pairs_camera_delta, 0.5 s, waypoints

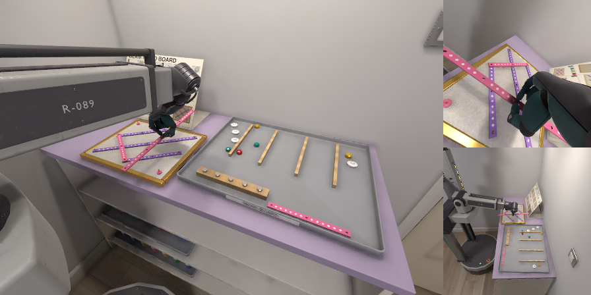R -200 -38 710, 5 84 54, -91 -18 37, 0, tips 19 35 105, 19 59 104, 7 33 75, -8 30 68, -17 31 61. Base. Camera 458, -1 -81 -58

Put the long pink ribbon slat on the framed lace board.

position x=-80 y=+9 z=-12 rotation rx=-2.1 ry=-28.8 rz=-18.1 grip=+1 thumb thumb_x=-1 thumb_y=+2 thumb_z=-2 index index_x=+1 index_y=-3 index_z=-2 middle middle_x=+0 middle_y=+0 middle_z=+1 ring ring_x=+0 ring_y=+0 ring_z=-2 little little_x=+0 little_y=+0 little_z=+1 | base forward=+0 left=+0 turn_left=+0.0
